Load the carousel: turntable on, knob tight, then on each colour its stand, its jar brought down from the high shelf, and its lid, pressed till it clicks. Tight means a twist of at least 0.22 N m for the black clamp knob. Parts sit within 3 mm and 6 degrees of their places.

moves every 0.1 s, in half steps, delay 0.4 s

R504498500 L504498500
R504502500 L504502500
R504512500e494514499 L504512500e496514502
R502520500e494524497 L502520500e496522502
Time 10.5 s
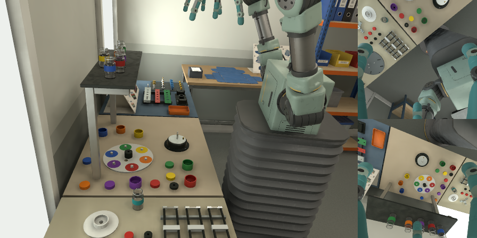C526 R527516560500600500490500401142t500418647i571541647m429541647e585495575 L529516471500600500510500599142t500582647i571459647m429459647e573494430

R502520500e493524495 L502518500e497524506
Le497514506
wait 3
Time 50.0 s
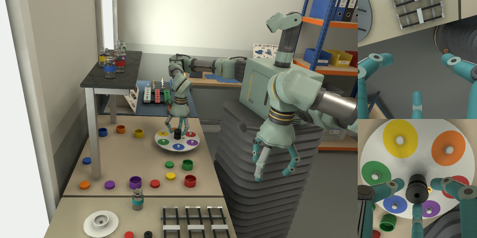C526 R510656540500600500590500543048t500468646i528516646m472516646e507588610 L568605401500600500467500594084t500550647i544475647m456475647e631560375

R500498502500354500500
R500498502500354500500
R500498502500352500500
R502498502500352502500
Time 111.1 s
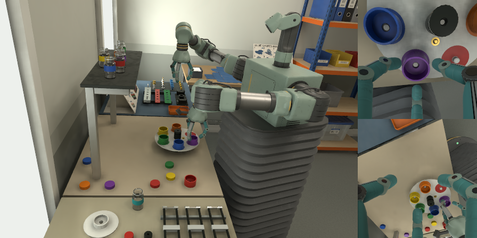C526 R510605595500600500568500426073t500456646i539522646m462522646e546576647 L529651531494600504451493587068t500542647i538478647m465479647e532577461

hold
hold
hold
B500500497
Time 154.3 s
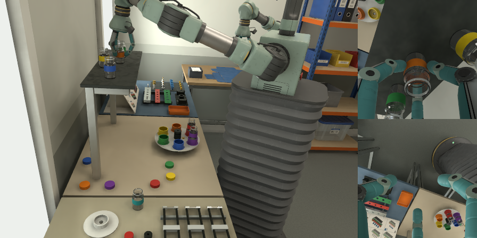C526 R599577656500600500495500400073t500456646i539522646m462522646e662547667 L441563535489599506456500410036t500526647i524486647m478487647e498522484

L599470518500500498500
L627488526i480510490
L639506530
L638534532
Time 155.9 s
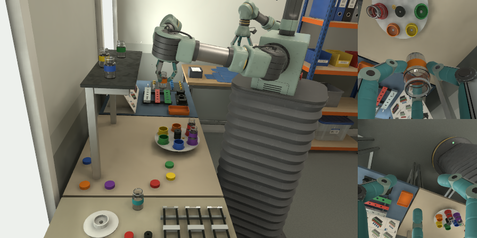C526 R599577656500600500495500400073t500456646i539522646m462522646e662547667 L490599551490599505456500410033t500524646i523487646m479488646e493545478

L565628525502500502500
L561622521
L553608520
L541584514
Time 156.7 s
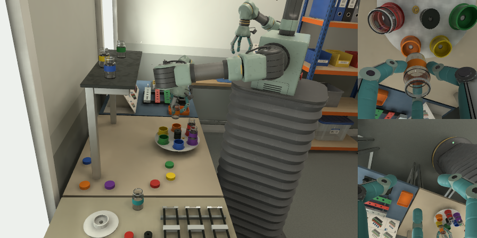C526 R599577656500600500495500400073t500456646i539522646m462522646e662547667 L508640560490599506456500410033t500524646i523487646m479488646e495574489

hold
hold
hold
hold
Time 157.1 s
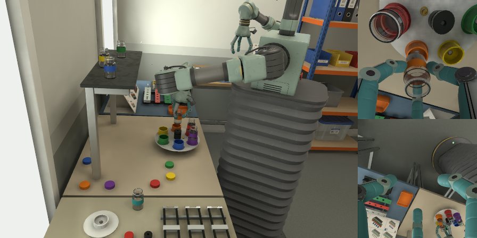C526 R599577656500600500495500400073t500456646i539522646m462522646e662547667 L510645561489599506456501410033t500524646i523487646m479488646e496577490

L500496498
hold
Li480510490m517512491
L500496496
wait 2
L498504496498500498500
L494512496498500496500
L494520496
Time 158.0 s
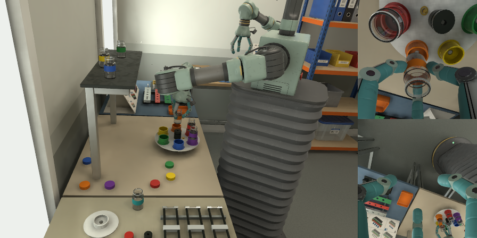C526 R599577656500600500495500400073t500456646i539522646m462522646e662547667 L510645561489599506456501410033t500524646i522487646m479489646e496577490

L498522496498500498500
L500522496
L502522496
L502520498
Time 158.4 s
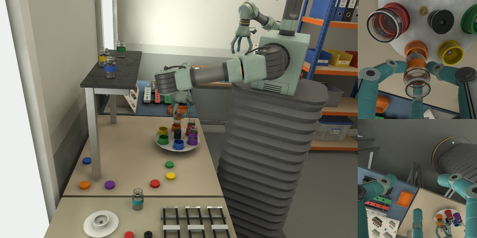C526 R599577656500600500495500400073t500456646i539522646m462522646e662547667 L509646560491599505456500410033t500524646i522487646m479489646e497578490

L502516498
L500512498
L500510498
hold
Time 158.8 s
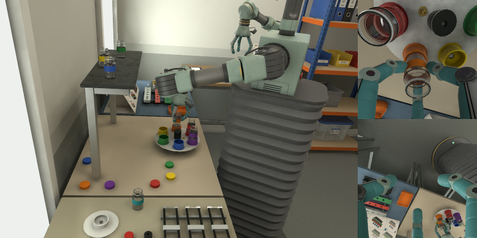C526 R599577656500600500495500400073t500456646i539522646m462522646e662547667 L509650560491600504456500410033t500524646i522487646m479489646e497580490

hold
hold
Lt500488495i485508493m514509494
L500496498t500496498i495503498m505503498
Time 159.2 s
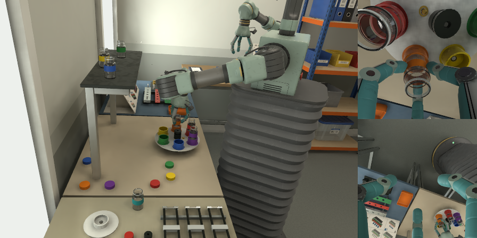C526 R599577656500600500495500400073t500456646i539522646m462522646e662547667 L509652560491600504456500410033t500524646i522487646m479489646e498582491

L500494498t500501500i501500500m499500500
L500492498t500502500i502499500m498499500
L502476498t500503500i502498500m498499500
L502454498t500504500i503498500m497498500
L498420498t500512500i510494500m489493500
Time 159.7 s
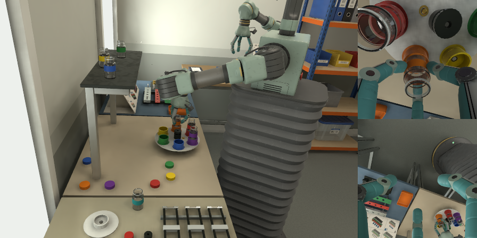C526 R599577656500600500495500400073t500456646i539522646m462522646e662547667 L509652560491600504456500410036t500525646i523486646m478488646e498582491

L492392498502500502500t500512500m489493500
L482374497502498502500t500510500i508496500
L470368497504494504500
L456368500504490504500m498499500
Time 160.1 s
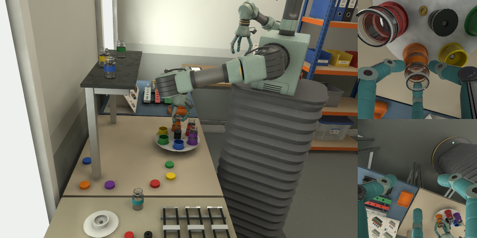C526 R599577656500600500495500400073t500456646i539522646m462522646e662547667 L508647561491600504456500410046t500531646i527484646m474485646e497578491

L446370500506488504500
L440370503508486506500
L436372501508486506500
L438372503508486506500
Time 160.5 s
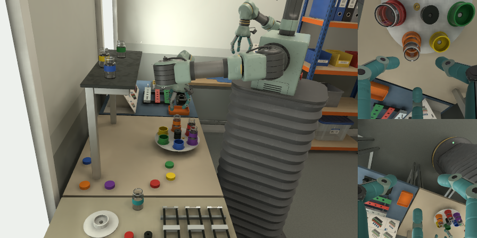C526 R599577656500600500495500400073t500456646i539522646m462522646e662547667 L504626561489599506458501409065t500541646i535480646m465480646e494565489

L438372501508486506500
L440370503510486506500
L440370501510488506500
L436372501510488506500
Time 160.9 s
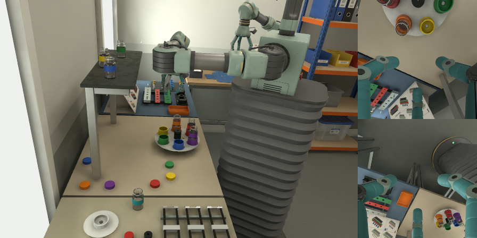C526 R599577656500600500495500400073t500456646i539522646m462522646e662547667 L494606562486599509465504406065t500541646i535480646m465480646e493552487

L432376499510488506500
L422382497510486506500
L416388496510486506500
L406396494510488506500
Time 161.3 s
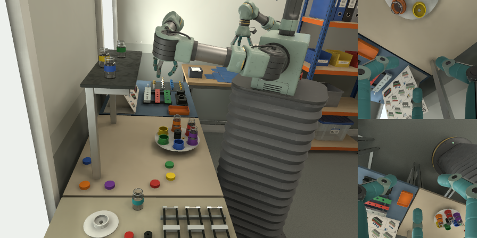C526 R599577656500600500495500400073t500456646i539522646m462522646e662547667 L483585563482598513472508404065t500541646i535480646m465480646e494540485

L398404493510488506500
L387416489510490506500
L383426483510490504500
L387440481508492504500
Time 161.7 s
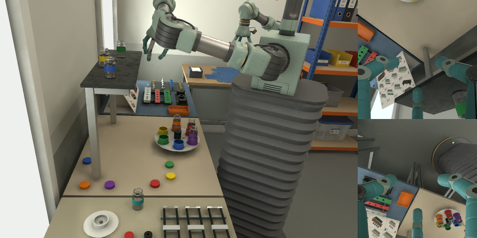C526 R599577656500600500495500400073t500456646i539522646m462522646e662547667 L470566563479596517479513403065t500541646i535480646m465480646e496529486

L399454478506492504500
L421468482
L445480482504496504500
L469488487
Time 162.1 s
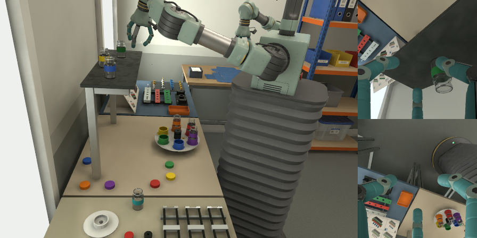C526 R599577656500600500495500400073t500456646i539522646m462522646e662547667 L451554561476595521484518403065t500541646i535480646m465480646e498523491

hold
L498496494
hold
hold
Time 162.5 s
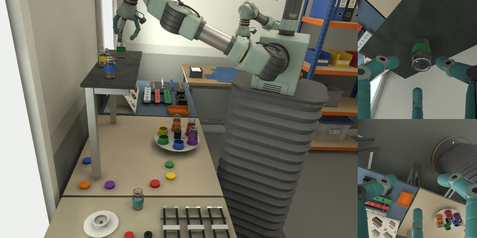C526 R599577656500600500495500400073t500456646i539522646m462522646e662547667 L440550559475594523486520403065t500541646i535480646m465480646e499521497

hold
hold
L504500496
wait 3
L502510494t500496500i497502500m504502500
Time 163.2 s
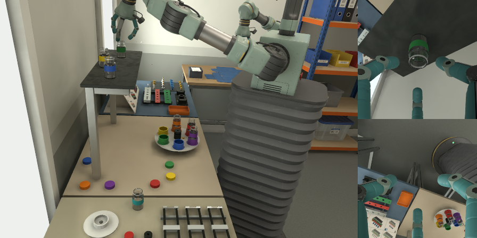C526 R599577656500600500495500400073t500456646i539522646m462522646e662547667 L439550559474594523487520403065t500541646i535480646m465480646e499521497

L502524494i496502500
L502538494t500496500m504502500
L502544496t500496500i496502500m504502500
L504546496t500496500i496502500m504502500
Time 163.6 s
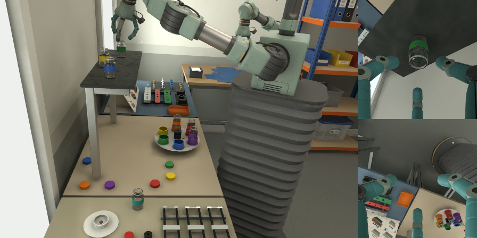C526 R599577656500600500495500400073t500456646i539522646m462522646e662547667 L439550559474594523487520403064t500540646i535480646m465480646e499521497

L504542496t500496500i496502500m504502500
L504534496t500496500i496502500m504502500
L504526498t500496500i496502500m504502500
L502518496t500496500i497502500m504502500
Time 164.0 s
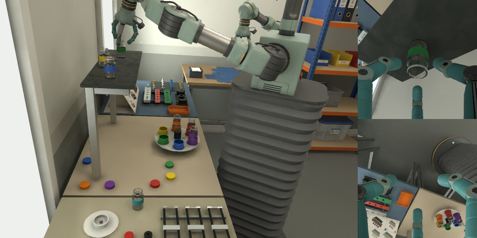C526 R599577656500600500495500400073t500456646i539522646m462522646e662547667 L439557559474594523487520403053t500535646i530482646m470483646e497525494

L502510496t500496500i497502500m504502500
Lt500496500i497502500m504502500
Lt500496500i497502500m504503500
Lt500499500i497502500m500501500
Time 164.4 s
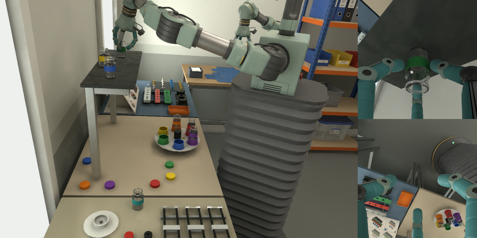C526 R599577656500600500495500400073t500456646i539522646m462522646e662547667 L439563559474594523487520403042t500529646i526485646m475485646e496529492

Lt500498499m503502498
Lt500492497i490506496m511507495
L504496496t500486495i483510492m519511491
L512484495500502500500t500489496i486508494m514508494
L530474491
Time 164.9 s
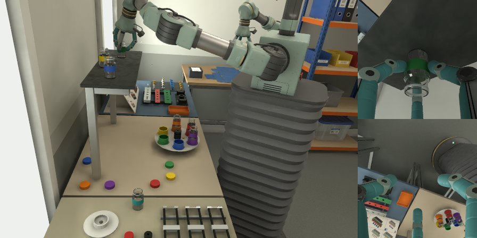C526 R599577656500600500495500400073t500456646i539522646m462522646e662547667 L439563559474594523487520403038t500527647i523486647m477486647e496529492

L563468485500506498500
L597470478500508498500
L625484468500512498500
L637502464500514498500t500488495i485509493m514508494
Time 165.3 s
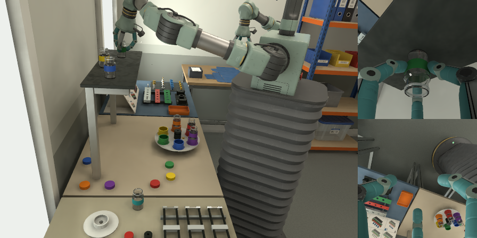C526 R599577656500600500495500400073t500456646i539522646m462522646e662547667 L440562559474594523486520403035t500526646i522487646m479488646e496528491

L636528460502514496500t500486494i483510491m516510492
L626554458502514496500t500484493i481511490m518511491
L606584457500516496500t500485494
L584606458500516496500
